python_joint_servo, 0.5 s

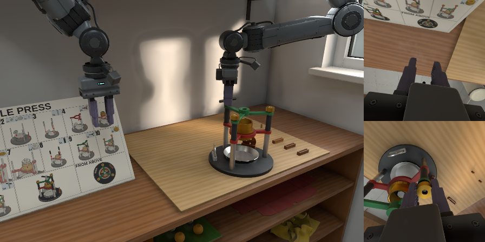R joints -19 25 -46 115 -16 -84 13, 165 -81 214, 1 0 -100, 81 -58 1, 26. L joints -31 79 -32 122 -34 -38 102, 141 379 238, 0 0 -100, 0 -100 0, 30. Torso joints 774. Base. Camera -580 556 505, 80 -48 -36, -51 -86 -1
right.servo_j([-0.338, 0.430, -0.803, 2.011, -0.284, -1.468, 0.220])
right.gripper.move(0.026)
left.servo_j([-0.538, 1.374, -0.560, 2.138, -0.597, -0.665, 1.778])
left.gripper.move(0.030)
torso.move(0.774)
base.move(0.000, 0.000, 0.000)

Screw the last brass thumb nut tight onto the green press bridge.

right.servo_j([-0.337, 0.439, -0.811, 2.013, -0.279, -1.460, 0.230])
right.gripper.move(0.041)
